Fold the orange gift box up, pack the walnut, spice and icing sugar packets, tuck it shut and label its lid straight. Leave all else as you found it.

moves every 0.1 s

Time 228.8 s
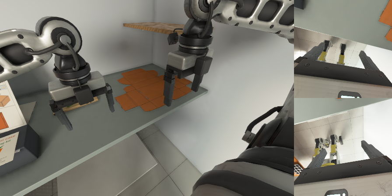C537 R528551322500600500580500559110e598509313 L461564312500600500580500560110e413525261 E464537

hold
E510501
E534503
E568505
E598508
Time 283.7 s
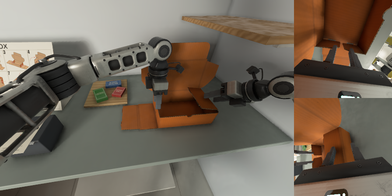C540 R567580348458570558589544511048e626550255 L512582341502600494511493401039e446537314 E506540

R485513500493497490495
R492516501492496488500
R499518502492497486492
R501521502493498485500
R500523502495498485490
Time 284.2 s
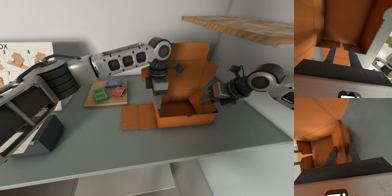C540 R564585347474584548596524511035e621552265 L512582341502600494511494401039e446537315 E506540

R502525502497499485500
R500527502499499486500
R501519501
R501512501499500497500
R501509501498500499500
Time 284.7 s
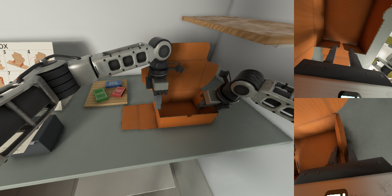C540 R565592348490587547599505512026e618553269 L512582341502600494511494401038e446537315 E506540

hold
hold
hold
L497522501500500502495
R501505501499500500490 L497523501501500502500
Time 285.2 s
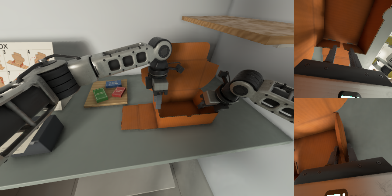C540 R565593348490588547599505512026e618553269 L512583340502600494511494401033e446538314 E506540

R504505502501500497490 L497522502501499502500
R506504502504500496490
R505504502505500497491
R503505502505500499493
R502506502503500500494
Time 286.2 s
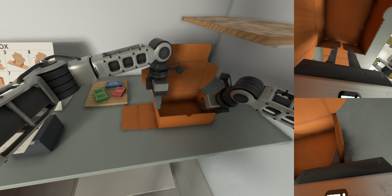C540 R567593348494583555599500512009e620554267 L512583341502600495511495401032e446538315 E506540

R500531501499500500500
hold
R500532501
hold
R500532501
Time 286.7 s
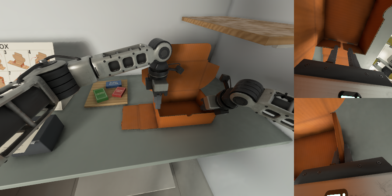C540 R567594349494582556599500512009e620555266 L512583341502600496512496401031e446538315 E506540

hold
R500528500
hold
hold
hold
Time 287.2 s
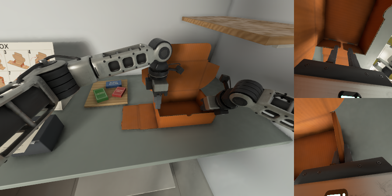C540 R567595349494582556599499512009e620555266 L512583341502600496512496401031e446538315 E506540

hold
hold
R500528501
R500529501
R500530501
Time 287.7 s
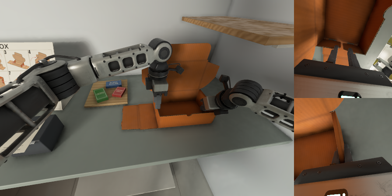C540 R567595349494583556599499512009e620555266 L512583341502600496512496401031e446538315 E506540

R500531500e499505499
hold
hold
hold
hold
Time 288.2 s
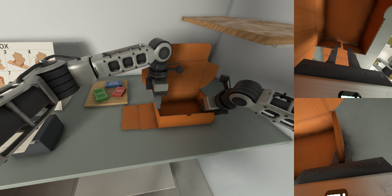C540 R567595349494583556599499512009e620554266 L512583341502600496512496401031e446538315 E506540

hold
hold
hold
R500518500497500501490 L491501501501498502516
R500507500 L484484500503495502510e483488500
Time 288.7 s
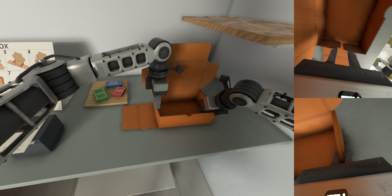C540 R567595348494583556599500512009e620554266 L510581341501600497512497401043e445537315 E506540

R500503500498500500500 L480485500503490501500e478487499
R500502501 L480491499502484500493e479495498
L479500498500481500500e481501498
L480505498499481500493
L480505498500481500500
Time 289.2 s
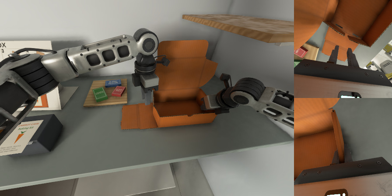C540 R567594347493583555599500512009e620553265 L500577339500600500536500407027e433534313 E506540

L480505498500481500493
L481506498500481500500
L482507498500481501495
L482508498500481501500
L482508498499482500496
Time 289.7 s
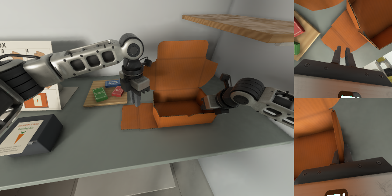C540 R567594347493583555599500512009e620553265 L489580338500600500570501428015e423536310 E506540

L483509498499482500500
L484509499500481500500
L485511498500481500500
L486511498500481500497
R501503500 L486512499500481500500
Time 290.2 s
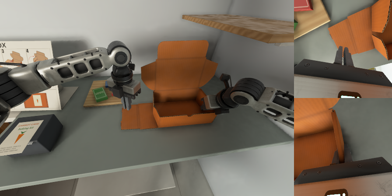C540 R567594347493583555599500512009e620553265 L480585336500600500590500457006e416540306 E506540

L486512499500481500500e487503493
L487513499500482500500
R500504500 L488513499500482500494
L488514498500481500500
L488513499500481500500
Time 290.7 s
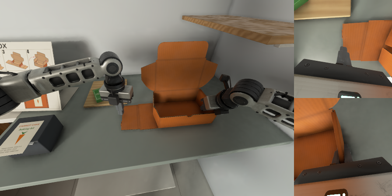C540 R567595347493583555599500512009e620554265 L473592336500600500600500491000e409543303 E506540

L489513499503483500500
R500505500 L490513499508486500500
L494512499513492501500
L499509501515497502500
L507505501511499501500
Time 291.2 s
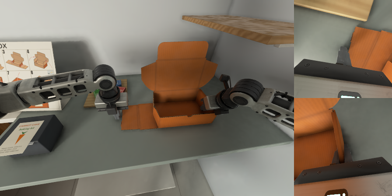C540 R567595348494583555599500512009e620554265 L469598335498598517599500512000e404546299 E506540

L511501502
L510497501502500495500
L505492501503500491500
L504487501506500487500
L506486501509500485500
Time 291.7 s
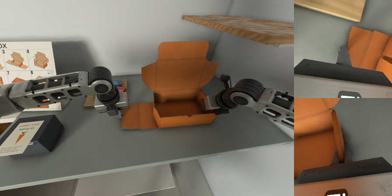C540 R567595348494583555599500512009e620553265 L472595336508596526598488513000e401546296 E506540

R499505499 L507488501509499487500e483496486
L508491501507499490500e490497491
L509491501507499492500
L510492501507499492500
L512493501508499493500
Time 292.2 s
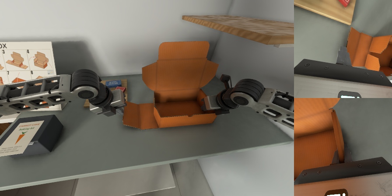C540 R568595348494583555599499511009e620553265 L475590336523588540594470512000e394546290 E506540

L516494502508498495500
L518496502509498497500
L519497502508498497500
L518495503506498496500
L519495505504499496500
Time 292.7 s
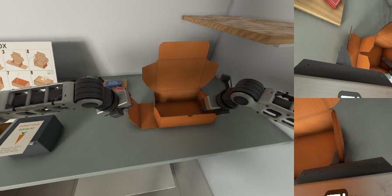C540 R568595348494583555599499511009e620553265 L483586337527580554592462511000e398548293 E506540

L520499506
L518505506500500500500
L512514504498501506500
L502521501495501512500
L498520499495501514500
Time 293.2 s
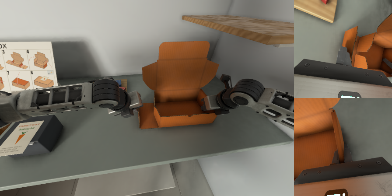C540 R568595348495583555599499511009e620553265 L489590339521582553594468512000e406551299 E506540

L497515498497501514500
L497512498497501514500e516496511
L495511498497500513500e516495510
L495511498497500513500
L496510498498500513500
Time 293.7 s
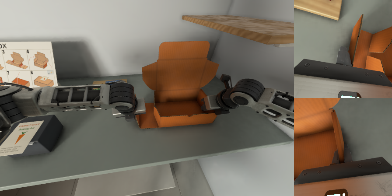C540 R568595347495583555599499511009e620553265 L487597338501588548599492512000e414549304 E506540

L501506499499500508500
L505505500
L507505500
L508503501
L505500501501500497500
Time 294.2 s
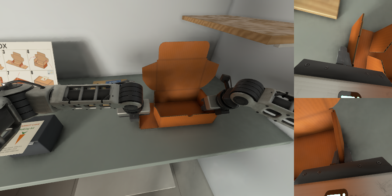C540 R568595348495583555599499511009e620553265 L489597338495589546599499512000e420549307 E506540

L504495501502500491500
L504490501503501486500
L505487501503501484500
L507487501503501483500
L508486501503500483500
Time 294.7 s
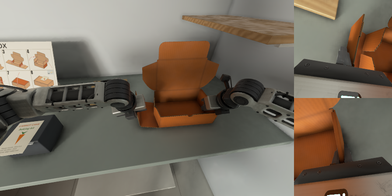C540 R568595347495583555599499511009e620553265 L490592338515586549596477512000e410551302 E506540

L511484501503500483500e484500490
L513483502503501484500
L518483502504500488500
L520485503505499492520
L517487502506498496500
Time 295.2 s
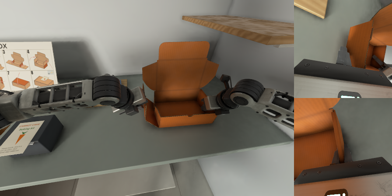C540 R568595348495583555599499511009e620554265 L496584339533577554588454511010e407551300 E506540

L510491501507497499540
L505492501508496501500
L504491502508495501521
L508493501507496500500
L512496502505498500500
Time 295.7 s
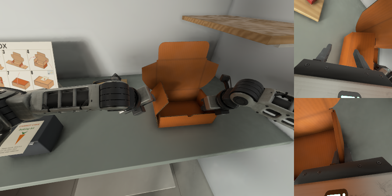C540 R568595347494583555599500511009e620554265 L500579339529570566588453511070e413552303 E506540

L518499502
L521501503500500501488e522499510
L523505503498501502500e524498510
L522508503496502503490e524498509
L520510502493503505500
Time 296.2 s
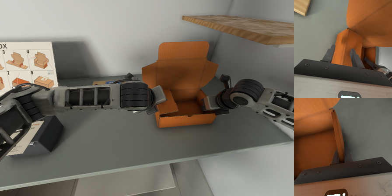C540 R568595348494583555599499511009e620554265 L510580340527569567588455511048e425552308 E506540

L515512501491504508495
L507514501490504511500
L501514501490503511500
L499510500493502508500
hold
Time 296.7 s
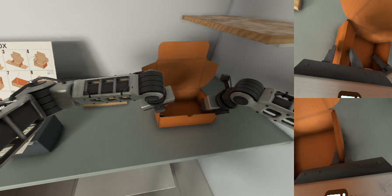C540 R567595347494583555599500511009e620553265 L515585341518583553595472511043e433550311 E506540

hold
hold
L499508501498500505492
L497515501495500511483
L496519500495500515500
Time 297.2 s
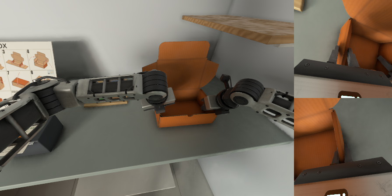C540 R568595348494583555599499511009e620553265 L514587341513585551597478512027e436549311 E506540

L498520500497501515500
L497514500499500510500
hold
hold
hold
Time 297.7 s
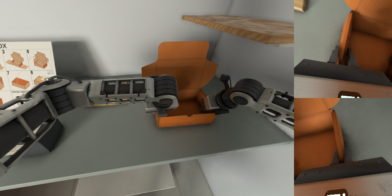C540 R567595347494583555599500511009e620553265 L513593340500588548599494512026e442549312 E506540

hold
L495502503501501504474
L492502504503501507500
L494502504505500505500
L499501503507500502500
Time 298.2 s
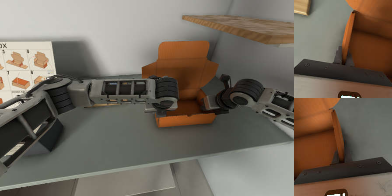C540 R567595348494583555599500511009e620554265 L511593341495587549599500511009e442548312 E506540

L499503503
L499506503
L499512503
L499519503e500505499
L499524502
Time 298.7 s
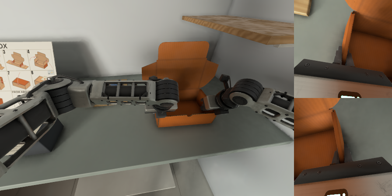C540 R567595348494584555599500511009e620554266 L512594341495586552599500511009e443548313 E506540

L499528502504500501506
L499530502502500501500
L499528501
L499526501
L499526501501500500504
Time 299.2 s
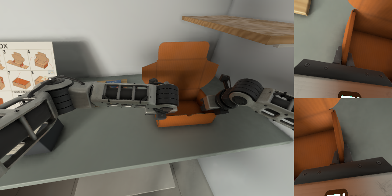C540 R567595348495584555599500511009e620554266 L512595342494584554599500511010e443549313 E506540

hold
hold
hold
hold
hold
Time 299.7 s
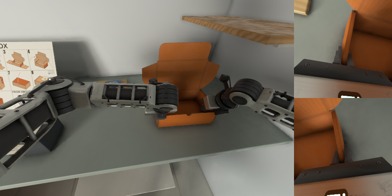C540 R567595348495584555599500511009e620554266 L512595342495584554599499511009e443549313 E506540

R499501501499499500519 L499511502501500501519
R500495501500500500500 L499496502
R500475501507500501500 L499476502500500500500
R500456501514499501500 L499457502499500499500e498476504
R505456500514496499500 L494453502498499499500
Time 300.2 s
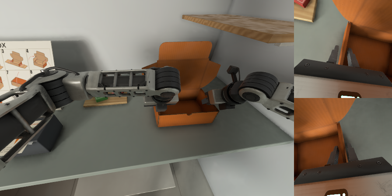C540 R567582347493576564599499512028e622551263 L511583341495586551599500511028e442543313 E506540

R511469502510493495500 L486461504497498499509
R517486503506490491500 L471477507497495499500
R520498502503488489503 L457492509497493499507
R521503502501487488500 L452501511496493499500
R519504502501487488504 L452502511496492499507
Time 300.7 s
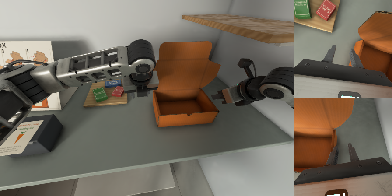C540 R577577348493572569593480531033e626546256 L491575345492589544598499521051e428539311 E506540

R515504502501486489500 L452502512497492499500e464498488
R509505502501486489504 L452502513497492499508
R505505502501486489500 L453502516496492499500
R502506502500485490504 L454503518496492499507
R500505502500485490500 L455503521496492499500
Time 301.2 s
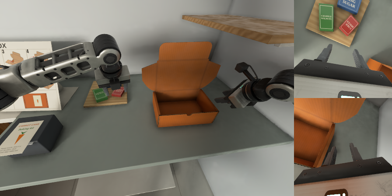C540 R581580350488573567576462554041e628545253 L466576354488592537594499535066e410540304 E506540

R499505501500485490505 L456503522496492499508
R498506501500485491500 L458504524497492499500
R498506502500485491505 L459504525497492499507e491497494
R497506502500484491500 L459504526496491499500e494496496
R496506501500484490505 L461503524497492499500e496496498
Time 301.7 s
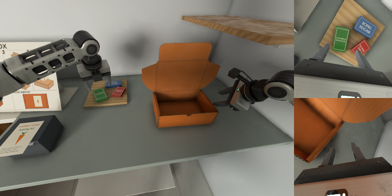C540 R580583350482575563549451572056e627544254 L443578367485595527587500550081e403539299 E506540

R497507501500485490500e499499504 L476502515498495500500
R497505501500485491504
R497506501500485491500 L501500500
R496506501500484491505
R497505501500484491500
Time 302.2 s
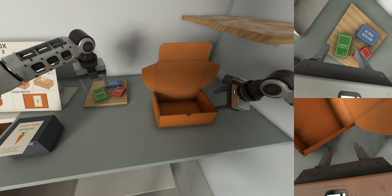C540 R578586351478579558517445582065e626544256 L439578369484595526585500552081e403538299 E506540

R497506500500485491505
R497507500500485490500
R497506501500486491500
R498503501500491495500
R500501500500497498500
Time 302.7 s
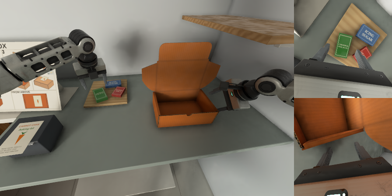C540 R576589351477582553491444582070e625545259 L439578369484595526585500552081e403538299 E506540

hold
R500500500
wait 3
R499499499
hold
hold
